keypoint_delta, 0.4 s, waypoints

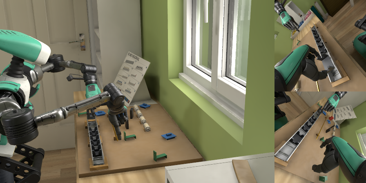R -97 546 1224, 16 99 3, -17 0 98, 44, tips 15 6 125, 15 87 125, 6 44 74, -10 40 66, -21 39 60. L -245 583 1565, 7 100 1, -19 0 98, 34, tips 15 -12 125, 15 -77 125, 6 -45 62, -10 -43 56, -22 -42 51. Base. Camera 686, -1 30 96, 100 4 0

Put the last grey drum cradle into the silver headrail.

R499499500501500504503500495t500500500i500500500m500500500r500500500l500500499 L502507497505500483499500514t501478497i502520496m500501501r500501500l501501501 B500500500
